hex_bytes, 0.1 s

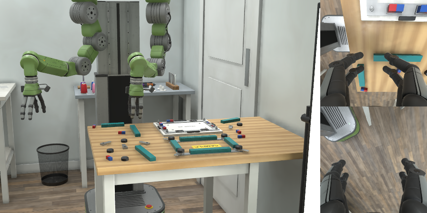R -604 436 1920, 0 100 0, -16 1 -99, 126, tips 18 -74 147, 18 74 147, -18 74 147, -18 -74 147. L -121 443 1935, -5 100 -2, 21 0 -98, 48, tips 19 32 146, 18 -32 147, -18 -32 146, -18 32 146. Base. Camera 509, 0 20 98, 100 0 0

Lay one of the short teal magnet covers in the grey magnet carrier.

8008008008008008000008008008008008008008008008008008008006C77708297FE8367F29E7800800800800800800800800800800800800800800800
